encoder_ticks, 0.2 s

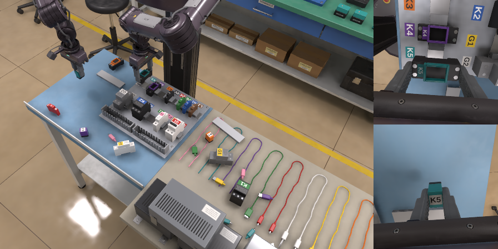R joints 87 69 -123 120 -58 -18 -33, 326 -292 899, 0 0 -100, -21 -98 -1, 20. L joints 76 -5 -117 110 -70 -22 102, 211 -44 889, 1 1 -100, 98 -22 1, 71. Torso joints 848. Base. Camera 1050 465 1813, -57 -20 -80, -38 92 4
3033,2838,647,3413,1391,1838,1678,20,2913,1992,711,3296,1248,1795,3205,71,848,0,0,2048

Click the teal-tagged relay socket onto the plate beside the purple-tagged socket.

3033,2837,648,3414,1390,1838,1679,0,2892,1991,689,3269,1272,1780,3178,61,848,0,0,2048
